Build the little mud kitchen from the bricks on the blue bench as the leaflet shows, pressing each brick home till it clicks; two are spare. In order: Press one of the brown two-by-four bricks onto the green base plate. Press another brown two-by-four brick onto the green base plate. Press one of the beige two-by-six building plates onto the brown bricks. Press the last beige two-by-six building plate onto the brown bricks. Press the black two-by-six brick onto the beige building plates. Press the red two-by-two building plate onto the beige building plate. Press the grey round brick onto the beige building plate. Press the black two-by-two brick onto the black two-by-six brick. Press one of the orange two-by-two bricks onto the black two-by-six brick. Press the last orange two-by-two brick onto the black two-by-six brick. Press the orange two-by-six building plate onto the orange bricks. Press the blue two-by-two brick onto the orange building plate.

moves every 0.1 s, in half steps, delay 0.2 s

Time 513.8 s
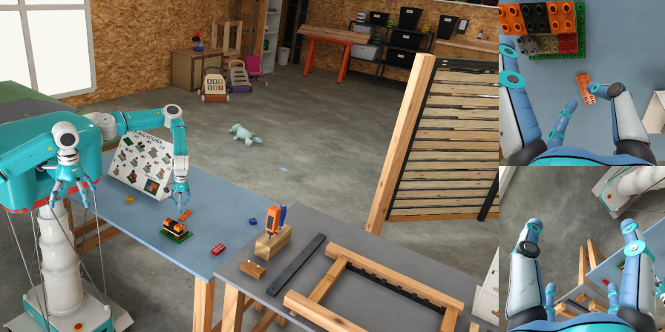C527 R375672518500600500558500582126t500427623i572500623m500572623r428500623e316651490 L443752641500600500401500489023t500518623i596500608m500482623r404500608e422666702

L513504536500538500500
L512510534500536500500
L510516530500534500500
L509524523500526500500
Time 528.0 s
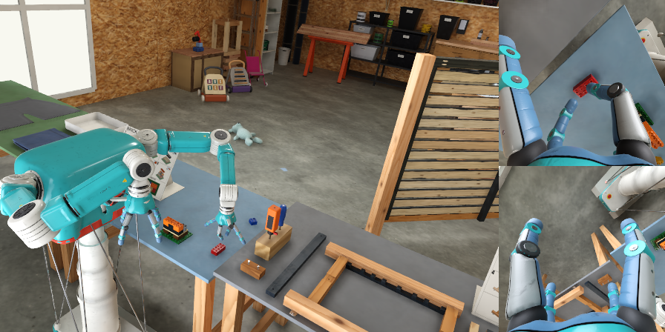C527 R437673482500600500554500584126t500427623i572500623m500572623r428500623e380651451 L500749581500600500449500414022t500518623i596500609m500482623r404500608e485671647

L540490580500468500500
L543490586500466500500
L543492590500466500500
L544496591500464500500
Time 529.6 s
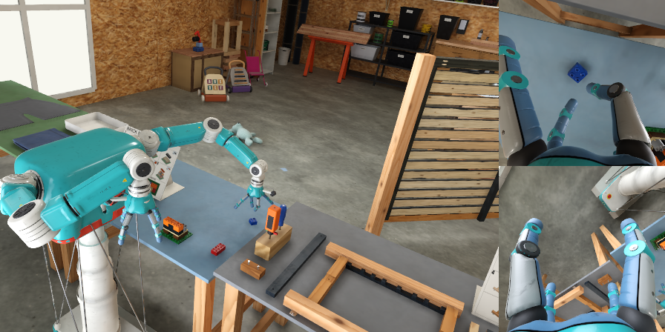C527 R437673482500600500554500584126t500427623i572500623m500572623r428500623e380651451 L532755648499600500537500407022t500518623i596500609m500482623r404500608e472668674

L501514506500498498500
hold
L498498500500500500500
L498498500
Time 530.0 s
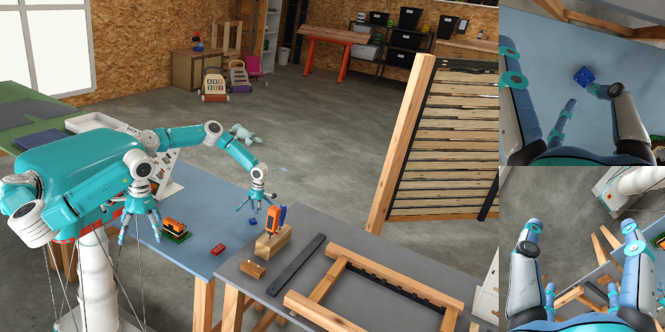C527 R437672482500600500554500584126t500427623i572500623m500572623r428500623e380651451 L533759650500600500539500408022t500518623i596500609m500482623r404500608e473672673

hold
L498500502
L498514500500502500500
L497534496500504500500
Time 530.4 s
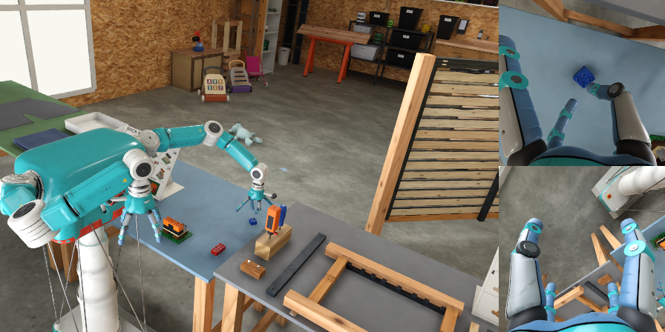C527 R437672482500600500554500584126t500427623i572500623m500572623r428500623e380651451 L533759650500600500539500408022t500518623i596500609m500482623r404500608e473672673

L497544496
L498542498500502498500
L500534500
L498524500
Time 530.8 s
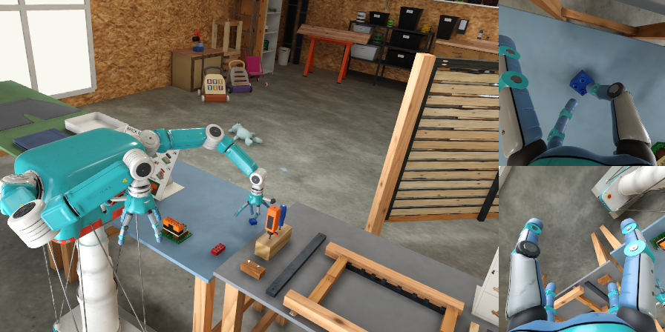C527 R437673482500600500554500584126t500427623i572500623m500572623r428500623e380651451 L533767649499600500537500407022t500518623i596500609m500482623r404500608e474676671

hold
hold
L498500502t500497501
Lt500496501
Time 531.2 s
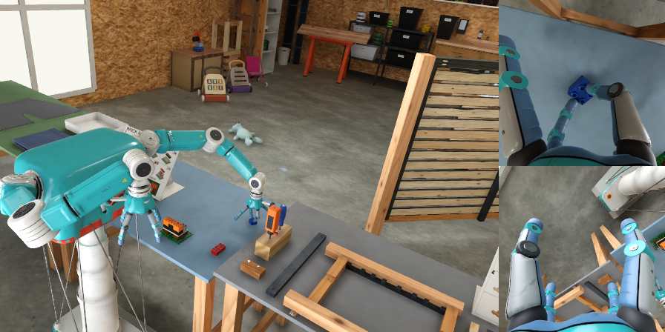C527 R437672482500600500554500584126t500427623i572500623m500572623r428500623e380651451 L533771649500600500537500407022t500517623i596500609m500482623r404500608e475679669

Lt500496500
Lt500494500m500501500
Lt500497498m500504498
Lt500494497i497500502m500510496r502500502
Lt500492494i495500504m500514493r505500504
Lt500491495i495500504
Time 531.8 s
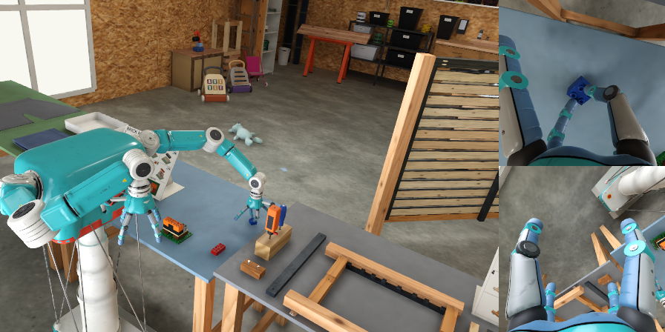C527 R437672482500600500554500584126t500427623i572500623m500572623r428500623e380651451 L533771648501600500537500407018t500513624i596500609m500482623r404500608e475679670

L497500504i495500504r505500504
L497492504i495500504r505500504
L498482502i494500504r505500504
L500466500i494500504m500514494r506500504
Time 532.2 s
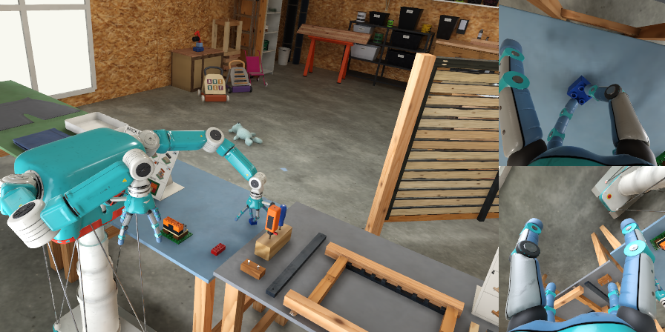C527 R437673482500600500554500584126t500427623i572500623m500572623r428500623e380651451 L533771649500600500537500407018t500515623i591500613m500483623r408500612e475679670

L500452500i494500504r506500504
L500436500i494500503r506500504
L498426500i494500503r506500503
L498426502i494500503r506500503
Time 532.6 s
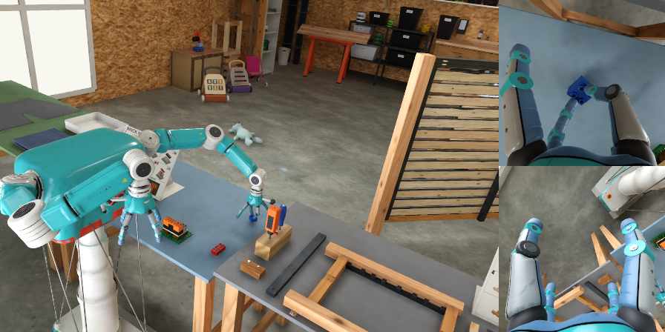C527 R437672482500600500554500584126t500427623i572500623m500572623r428500623e380651451 L533765649500600500537500407018t500514623i585500617m500483623r414500616e474675671

L498432502i495500503r505500503
L500444500r505500502
L498460500
L498478500
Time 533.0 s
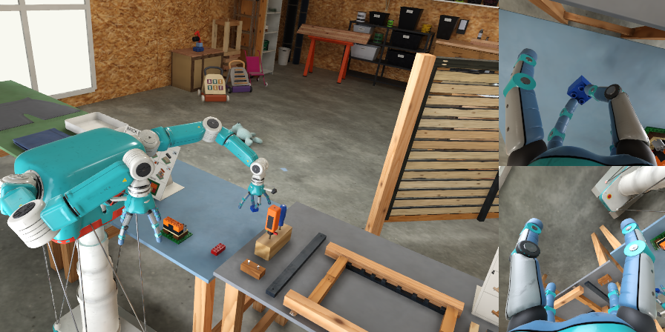C527 R437672482500600500554500584126t500427623i572500623m500572623r428500623e380651451 L533750649500600500537500407018t500514623i578500621m500483623r421500620e472667675

hold
hold
hold
B499500500
